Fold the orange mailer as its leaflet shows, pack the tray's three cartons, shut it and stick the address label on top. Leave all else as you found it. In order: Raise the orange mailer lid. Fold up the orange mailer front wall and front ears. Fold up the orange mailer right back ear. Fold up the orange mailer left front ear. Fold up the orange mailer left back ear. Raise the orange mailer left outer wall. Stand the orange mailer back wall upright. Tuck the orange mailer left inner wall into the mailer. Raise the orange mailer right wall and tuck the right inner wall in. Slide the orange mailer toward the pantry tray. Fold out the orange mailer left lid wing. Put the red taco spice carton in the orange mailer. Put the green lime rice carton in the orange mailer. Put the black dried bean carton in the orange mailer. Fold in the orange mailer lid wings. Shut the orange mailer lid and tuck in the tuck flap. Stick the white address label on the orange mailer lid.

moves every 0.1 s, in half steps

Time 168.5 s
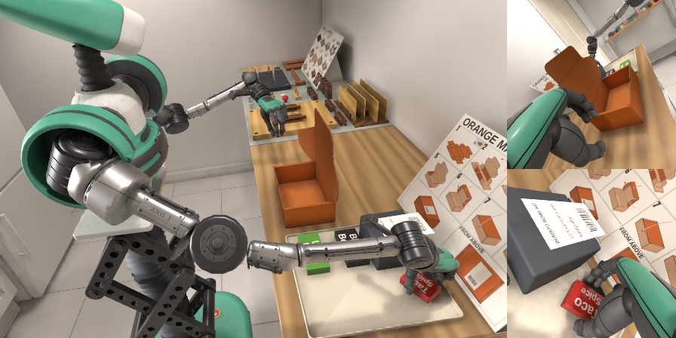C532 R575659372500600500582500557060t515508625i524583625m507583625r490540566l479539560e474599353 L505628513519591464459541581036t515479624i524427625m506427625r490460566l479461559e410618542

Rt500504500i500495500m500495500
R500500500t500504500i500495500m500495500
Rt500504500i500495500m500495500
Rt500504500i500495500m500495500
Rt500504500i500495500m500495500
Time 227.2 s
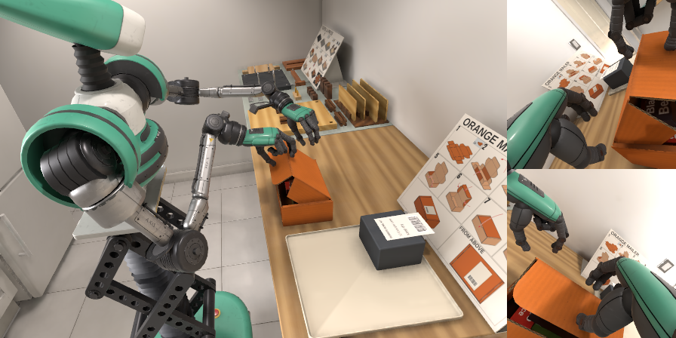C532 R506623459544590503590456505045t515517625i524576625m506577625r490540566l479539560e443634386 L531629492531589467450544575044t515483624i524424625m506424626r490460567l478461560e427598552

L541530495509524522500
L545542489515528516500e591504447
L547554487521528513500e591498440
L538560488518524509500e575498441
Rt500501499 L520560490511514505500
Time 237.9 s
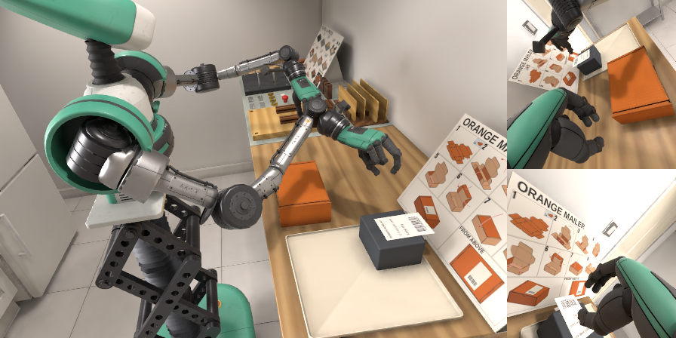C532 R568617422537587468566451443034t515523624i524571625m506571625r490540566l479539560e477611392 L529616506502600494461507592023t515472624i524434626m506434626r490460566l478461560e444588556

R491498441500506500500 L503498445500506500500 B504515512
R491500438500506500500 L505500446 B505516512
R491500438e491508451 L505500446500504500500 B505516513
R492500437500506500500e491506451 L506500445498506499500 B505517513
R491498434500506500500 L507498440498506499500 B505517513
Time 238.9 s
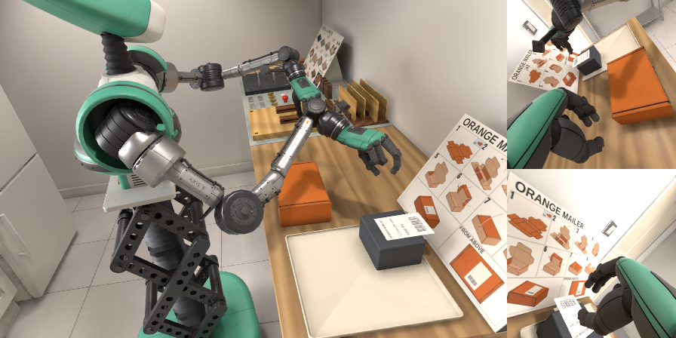C532 R567616422538587468566450443034t515523624i524571625m506571625r490540566l479539560e478615393 L529616505502600493461507592023t515472624i524434626m506434626r490460566l478461560e448590565

R491502434499506502500e484498454 L505500442501506498500e524496478 B505517513
R492500437500506500500e484496454 L507500443501506498500e524494478 B505517513
R491498438500506500500 L504498444498504499500 B505516512
R489498440500506500500 L503498445498504499500 B505516512
R493500442 L505500449500504500500 B504515512
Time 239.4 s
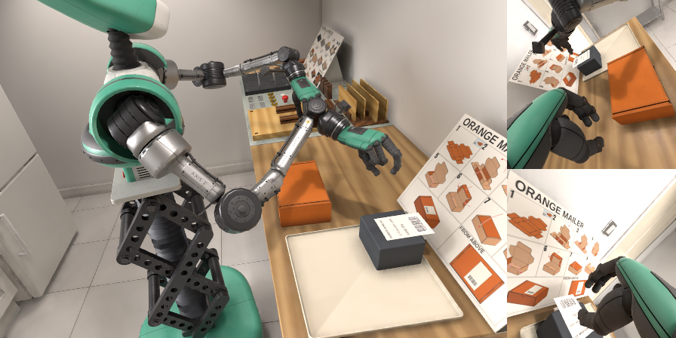C532 R567616422537587467566450443034t515523624i524571625m506571625r490540566l479539560e477615394 L529616505503600493461507592023t515472624i524434626m506434626r490460566l478461560e450589570

R491500444500504500500 L505498452500504500500 B504515512
R493498448500504500500 L504498454500504500500 B504513511
R491500451500506500500 L502498457500504500500 B504513510
R494500454 L504500461500504500500 B504511509
R494500458500504500500 L504500464500504500500 B503511508
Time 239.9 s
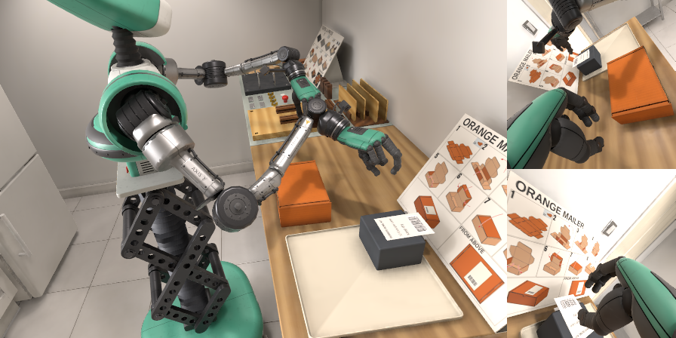C532 R568616422538587468566450443034t515523624i524571625m506571625r490540566l479539560e476615395 L529616506502600494461507592023t515472624i524434626m506434626r490460566l478461560e451589572

R494500464e488492472 L504500468 B503509507
R495500466500504500500e492490474 L502498470501502498500 B502509506
R496500472 L502498474 B502507506
R498498476 L501498478500502500500 B502506505
R497498480 L502500484 B502505504
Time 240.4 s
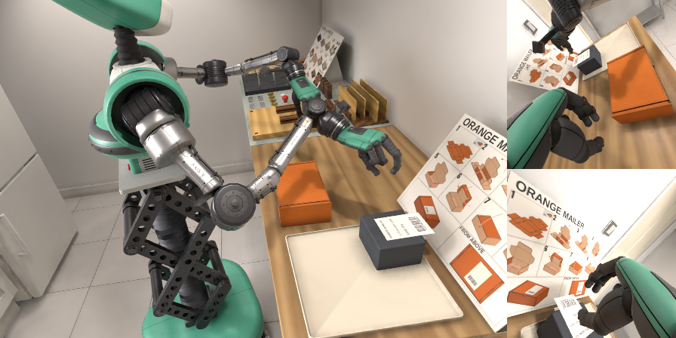C532 R567616422538587468566450443034t515523624i524571625m506571625r490540566l479539560e475613395 L529616506503600494461507592023t515472624i524434626m506434626r490460566l478461560e452589574

R498500486500502500500 L502500487500502500500 B501504503
R499500492
R498498496 L500498497 B501501501
hold
hold
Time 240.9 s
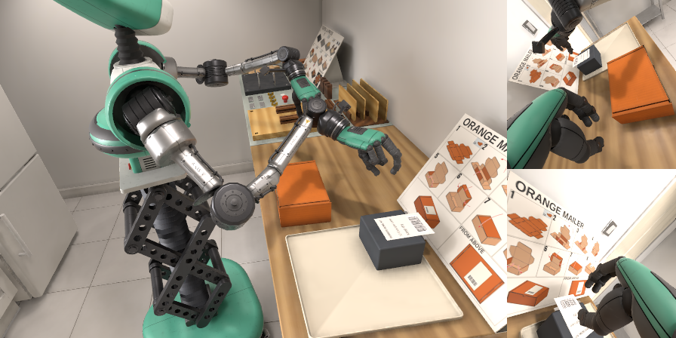C532 R568616422537587468566450443034t515523624i524571625m506571625r490540566l479539560e475613395 L529616506503600494461507592023t515472624i524434626m506434626r490460566l478461560e452589574

hold
hold
hold
R500504500e497514508 L498504499e501512496
R500518500e491546526 L500518500e501540488
R500538500e484580543 L501536498e503570482
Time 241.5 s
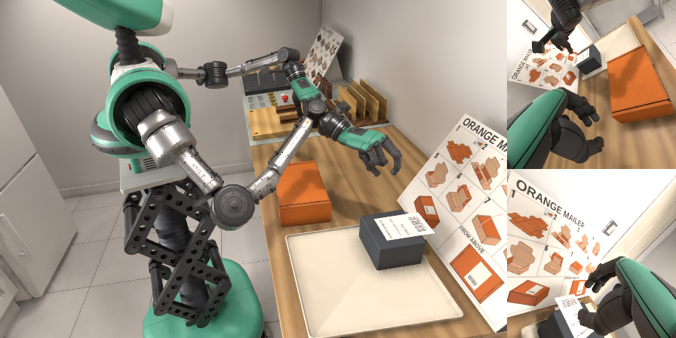C532 R568618422538587468565450443034t515523624i524571625m506571625r490540566l479539560e474616397 L529617506503600494461507592023t515472624i524434626m506434626r490460566l478461560e452592573

R500554500499500502500e481598550 L500552500e504584481
R500556500e480598555 L500556500e505584484
R500550500e483590554 L500550500e505576486
R499542502e486584557 L498540499e507568488
R497526500e492576558 L498524499e510560490
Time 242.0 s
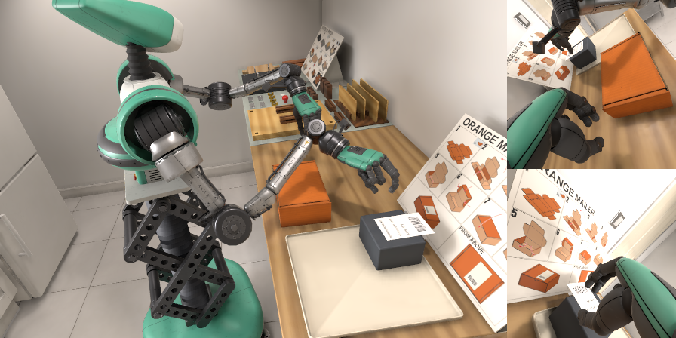C532 R568631422537587468566451443034t515523624i524571625m506571625r490540566l479539560e469640411 L530630506503600494461507592023t515472624i524434626m506434626r490460566l478461560e453613569

Re491552556 Le507536490
hold
hold
hold
hold
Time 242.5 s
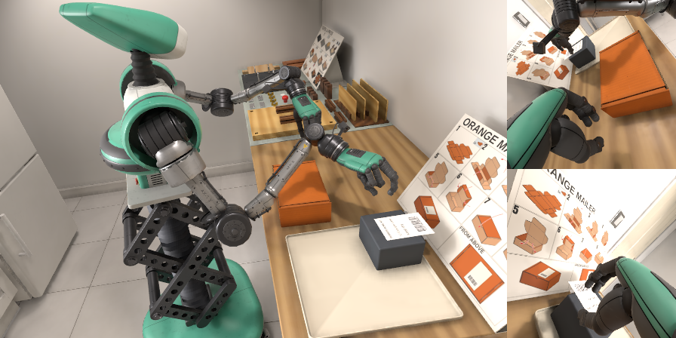C532 R567632422537587467566450443034t515523624i524571625m506571625r490540566l479539560e468646418 L529631506503600494461507592023t515472624i524434626m506434626r490460566l478461560e454617568

R507504500498506499500
R515508503495514496500
R521512505492522494500
R522514507488526493500
R525516506486528492500
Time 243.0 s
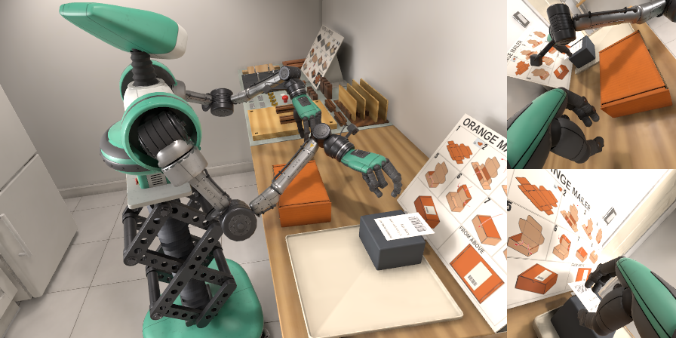C532 R571634422536584460558446438034t515523624i524571625m506571625r490540566l479539560e472645422 L530631506503600494461507592023t515472624i524434626m506434626r490460566l478461560e454617568

R527518507486530492500
R528518506486530492500
R530516507488528493500
R528516506488528493500
R528516506487530491500
